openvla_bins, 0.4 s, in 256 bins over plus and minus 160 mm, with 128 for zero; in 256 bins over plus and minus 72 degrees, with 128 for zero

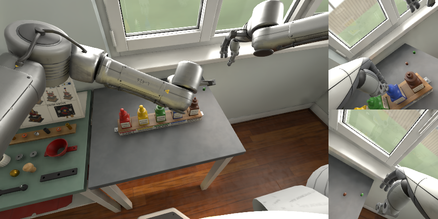R 269 -219 695, 0 63 78, -11 -78 62, 41, tips 14 22 134, 26 79 135, 7 80 135, -11 43 71. L 59 -50 687, 0 62 78, 23 76 -61, 0, tips 18 -45 134, 18 -57 136, 6 -48 77, -11 -44 69. Base. Head -13 51. Camera 657, 0 -63 -78

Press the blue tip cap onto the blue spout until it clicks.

128 128 128 128 128 128 102 128 128 128 128 128 128 128 128 128 128 128 128 128 133 134 128 128 128 0 129 125 127 129 131 126 128 128 126 128 128 127 128 128 128 128 128
